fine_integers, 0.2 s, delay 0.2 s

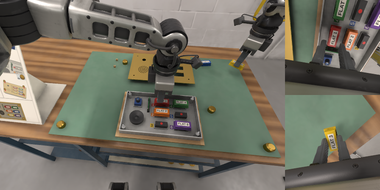R 553 -397 88, 1 0 -100, 75 -66 0, 21. L 388 -61 81, 0 0 -100, -99 10 0, 29. Base. Head 0 53. Camera 114 0 448, 60 0 -80, 0 -100 0
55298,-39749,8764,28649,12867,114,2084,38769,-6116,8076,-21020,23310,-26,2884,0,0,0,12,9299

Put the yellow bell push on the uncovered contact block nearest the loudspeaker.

50776,-33754,8995,22819,21564,21,0,40535,2747,8832,-21028,23310,22,2884,-1,-2,5,16,9297
